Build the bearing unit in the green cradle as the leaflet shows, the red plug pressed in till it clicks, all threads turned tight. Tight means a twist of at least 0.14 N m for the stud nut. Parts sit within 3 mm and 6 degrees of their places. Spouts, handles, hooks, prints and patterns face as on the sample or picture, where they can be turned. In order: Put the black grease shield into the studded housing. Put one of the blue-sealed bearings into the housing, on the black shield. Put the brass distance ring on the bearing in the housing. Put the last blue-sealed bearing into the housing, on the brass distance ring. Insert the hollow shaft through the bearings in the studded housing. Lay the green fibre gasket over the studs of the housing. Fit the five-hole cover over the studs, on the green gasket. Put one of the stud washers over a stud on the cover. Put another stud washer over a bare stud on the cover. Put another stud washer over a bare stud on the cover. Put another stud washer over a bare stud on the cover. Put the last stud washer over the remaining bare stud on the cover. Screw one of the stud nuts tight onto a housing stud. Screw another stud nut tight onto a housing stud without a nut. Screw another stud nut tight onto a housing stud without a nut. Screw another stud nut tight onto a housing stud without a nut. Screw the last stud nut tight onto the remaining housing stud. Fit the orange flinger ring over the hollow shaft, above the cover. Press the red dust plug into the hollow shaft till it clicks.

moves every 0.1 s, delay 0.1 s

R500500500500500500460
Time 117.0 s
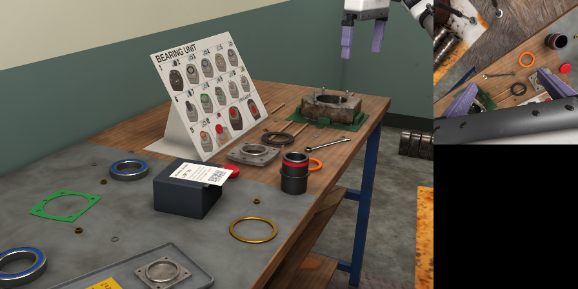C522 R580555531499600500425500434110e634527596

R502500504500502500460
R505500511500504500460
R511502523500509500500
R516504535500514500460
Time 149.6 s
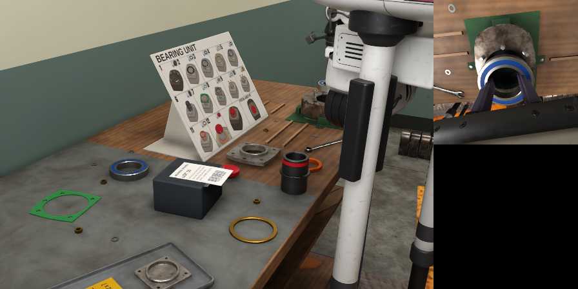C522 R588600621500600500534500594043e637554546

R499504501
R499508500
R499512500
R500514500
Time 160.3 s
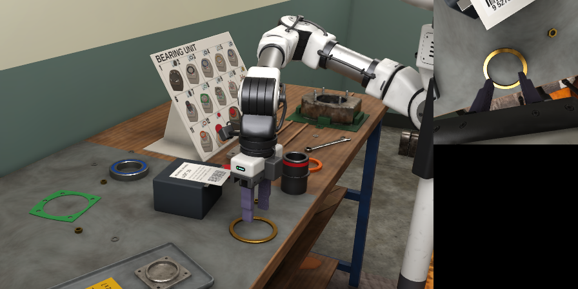C522 R515616451500600500557500582046e542547537

hold
hold
R499499500
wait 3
R500505500
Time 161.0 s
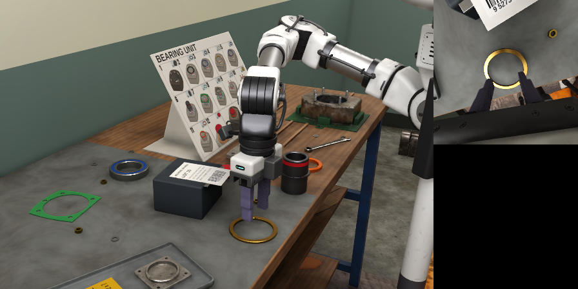C522 R515616451500600500557500582046e542547537

R499511501
R499517501
R498520502
R499518501
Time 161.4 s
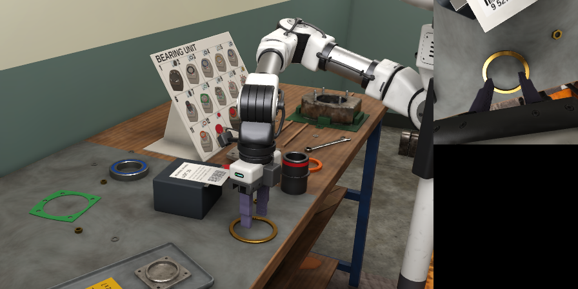C522 R515621451500600500557500582046e541549537

R500513501
R500507500
R500504500500500500519
hold
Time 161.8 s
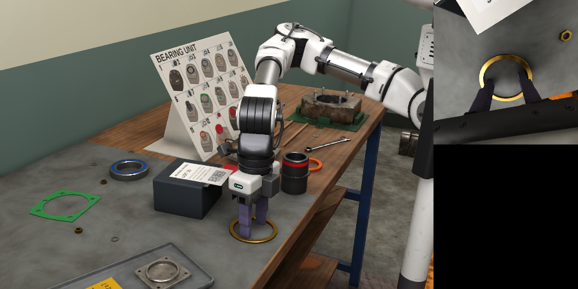C522 R514625452500600500557500582046e540551537

hold
hold
R500500500
hold
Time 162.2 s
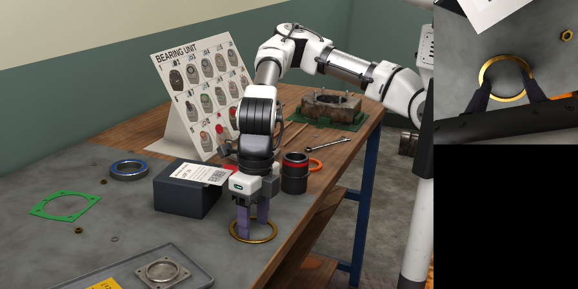C522 R514626452500600500557500582057e540551537

hold
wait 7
R500492501
R501482502
R504468508
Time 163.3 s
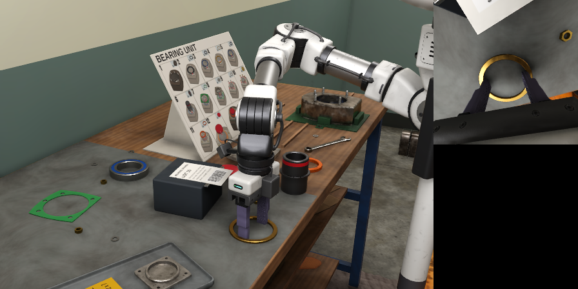C522 R514625452500600500557500582058e540551537

R508459516
R512456528
R516459536e534485530
R519465543e539491534
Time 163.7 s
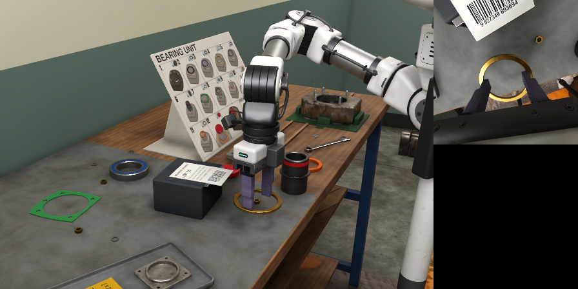C522 R517610458500600499557501582058e548544543

R521472547e544496536
R523481551e549501537
R524488553e552507536
R524494555e555512534
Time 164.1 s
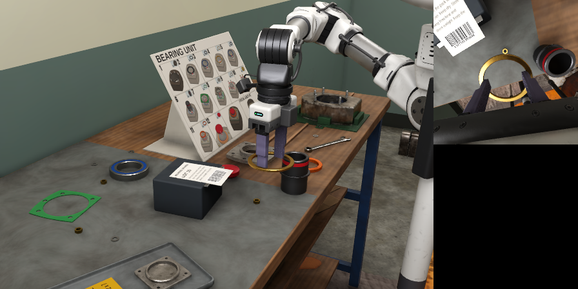C522 R525598476499600499557501582058e565541558

R524498555e557515530
R524500555e560518527
R524500555e561519522
R524500555e561521517
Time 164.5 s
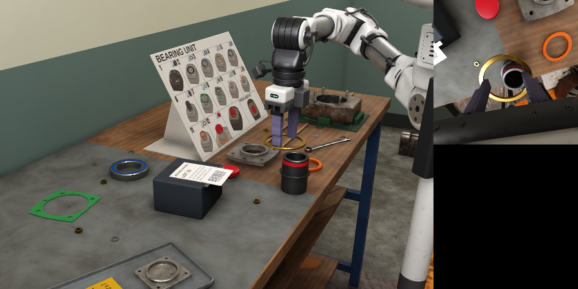C522 R535596498499600499557501582059e588547571

R524501555e562518511
R524501555e566505503
R524500555e566499497
R524499555e565493491
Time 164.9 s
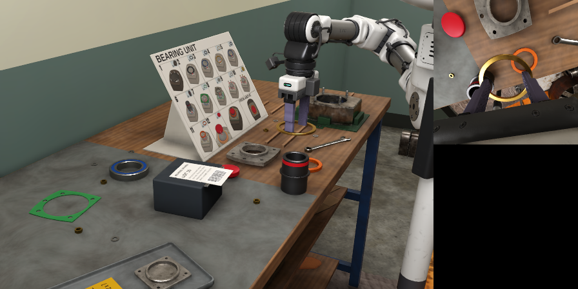C522 R544597521500600499557501582059e614554576

R524500555e557499489
R523500555e553496486
R523500555e546495484
R524499555
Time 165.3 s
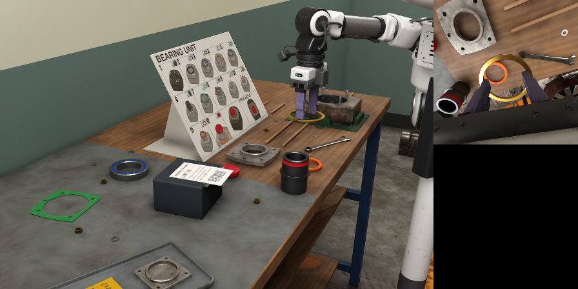C522 R554597543500600499557501582059e638553572

R524499555
R523500555e528495485
R523500555e524491485
R524498555
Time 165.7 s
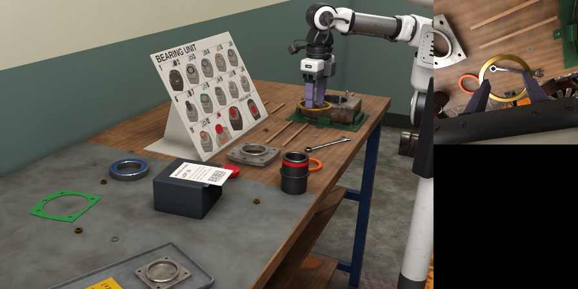C522 R564597565500600499557501582059e653553566

R524499555
R523500555
R523499555
R523499555e502497498
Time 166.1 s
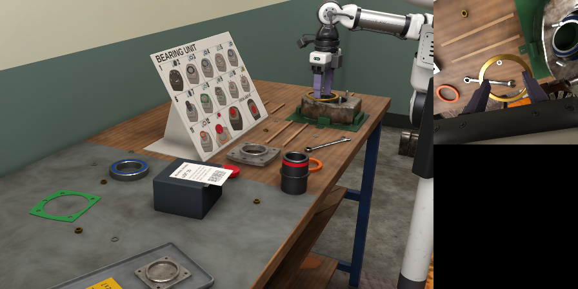C522 R573597587500600499557501582059e659553563

R523500555e500489497
R522501554e496492500
R521503550
R515506539501500500500
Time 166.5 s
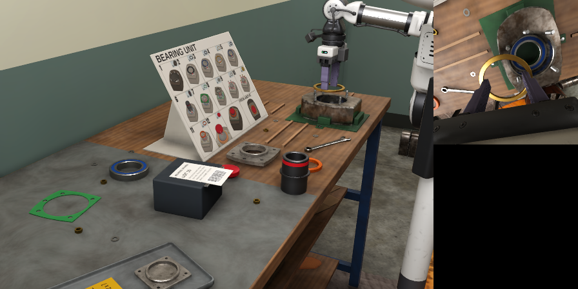C522 R583597609501600499557501582059e659551562

R509507525
R503505512
hold
hold
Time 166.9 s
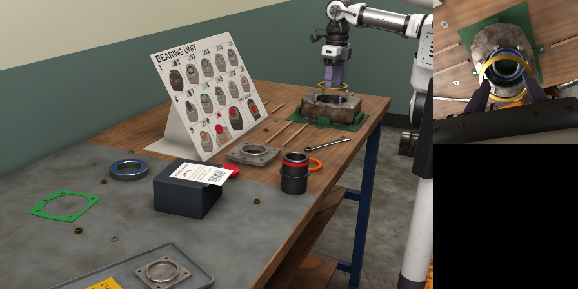C522 R588599621501600499557500582059e657553564

R499500499
hold
hold
hold
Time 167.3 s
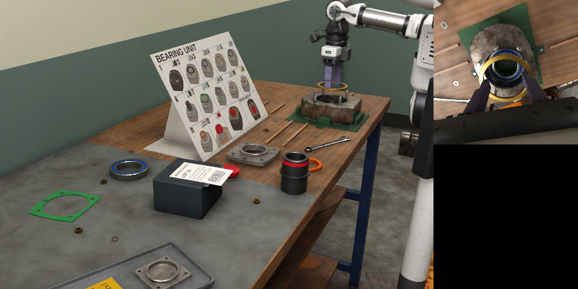C522 R588599621501600500557500582059e657553564

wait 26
R500500500
R500503501
R500505501
R500506501
R500506500
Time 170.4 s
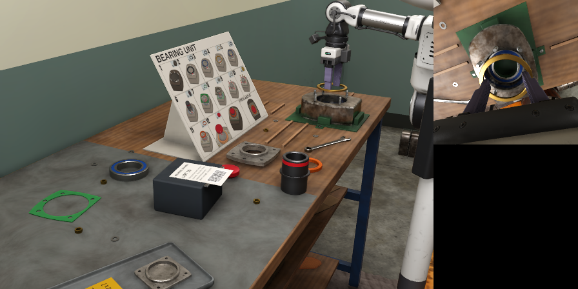C522 R588601621501600500557500582059e657554564

R500506500
R500506500
R500506500
R500506500
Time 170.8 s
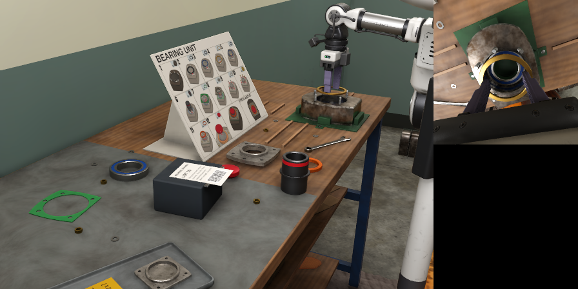C522 R588603621501600500557500582059e657555564

R501506500
R500505500
R500505500
R500506500
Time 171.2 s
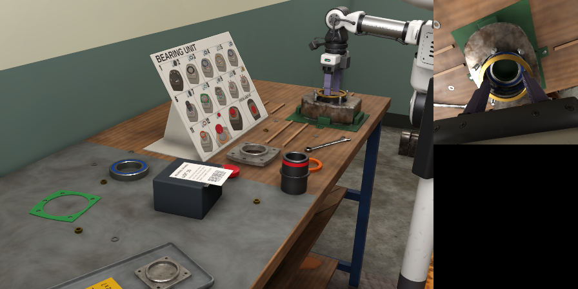C522 R588606621501600500557500582059e657556564

R500506500
R500506500
R500506500
R500506500
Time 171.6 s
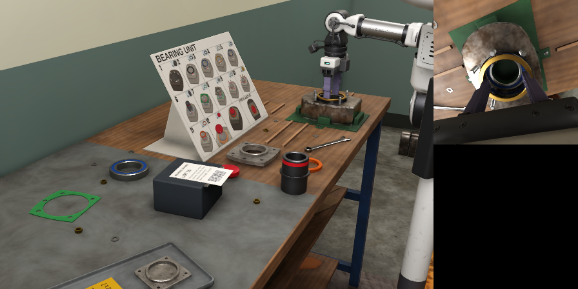C522 R588609621501600500557500582059e658558565

R500506500
R500506500
R500506500
R500506500
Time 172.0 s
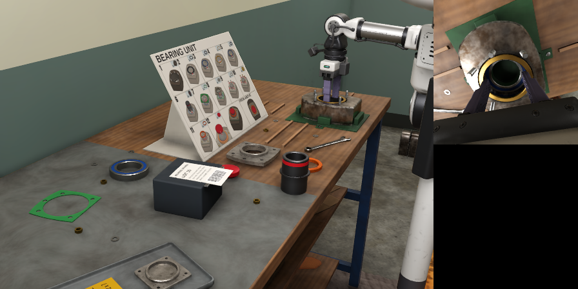C522 R588611621501600500557500582059e658559565

R500506500
R500506500
R501506500
R501505500
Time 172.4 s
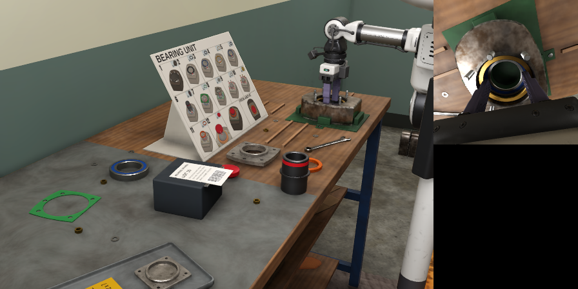C522 R588613621501600500557500582059e658560565

R500506500
R500506500
R500505500
R500504500
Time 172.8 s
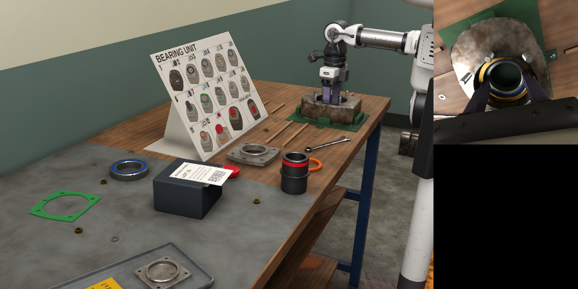C522 R588616621501600500557500582059e658561565

R500503500
R500503500
R500503500
R500505500
hold
R500500500500500500500
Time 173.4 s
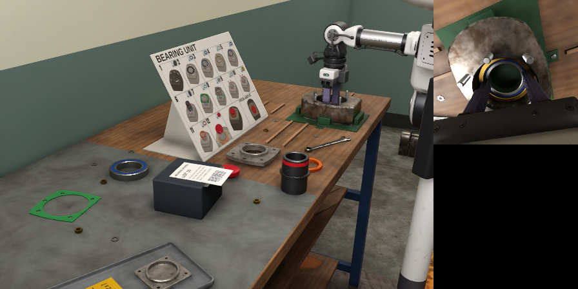C522 R588617621501600500557499582059e658562565

hold
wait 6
R499500500500500500492
hold
hold
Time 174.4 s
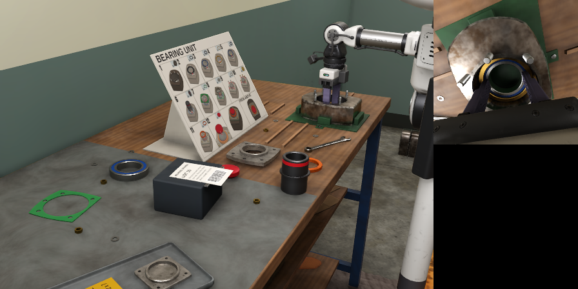C522 R588617621501600500557499582059e658561565

hold
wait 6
R501501500
hold
hold
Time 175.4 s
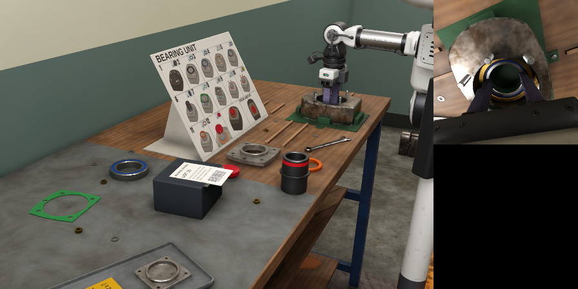C522 R588617621501600500557499582051e658562565

hold
R500492500
R500481500
R500467500
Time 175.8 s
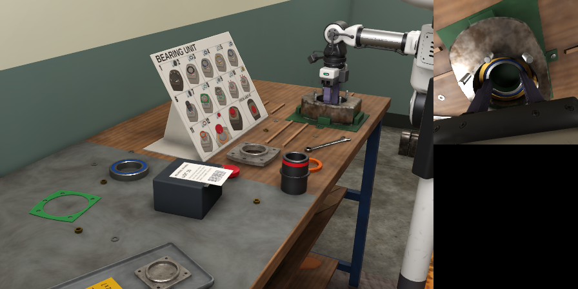C522 R588615621501600500557499582051e658561565

R499459499
R493460495
R485467489500500500477
R473476478
